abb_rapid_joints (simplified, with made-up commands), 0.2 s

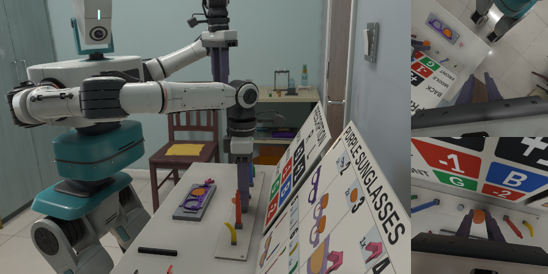R joints 98 18 -101 71 -80 84 38, 546 -92 39, 0 0 -100, 25 -97 0, 34. L joints 115 41 -76 101 -64 115 -57, 388 191 271, 0 0 -100, -82 57 0, 29. Torso joints 313. Base. Camera 784 -831 438, -39 87 -29, 92 39 -6
T_ROB_R: MoveAbsJ [97.9,17.7,-101.3,71.4,-79.8,84.0,37.8], v10, fine, tool0;
T_ROB_R: g_MoveTo 33.9;
T_ROB_L: MoveAbsJ [114.7,41.5,-75.5,101.0,-63.8,115.2,-56.7], v10, fine, tool0;
T_ROB_L: g_MoveTo 29.4;
Set_torso [312.9];
Set_base [0.0,0.0,0.0];

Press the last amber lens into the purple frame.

T_ROB_R: MoveAbsJ [99.2,17.5,-103.4,71.5,-78.1,82.8,63.4], v50, fine, tool0;
T_ROB_R: g_MoveTo 30.2;
T_ROB_L: MoveAbsJ [114.6,41.6,-75.6,101.2,-63.9,115.1,-56.7], v10, fine, tool0;
Set_torso [314.2];
Set_base [0.2,0.1,0.0];
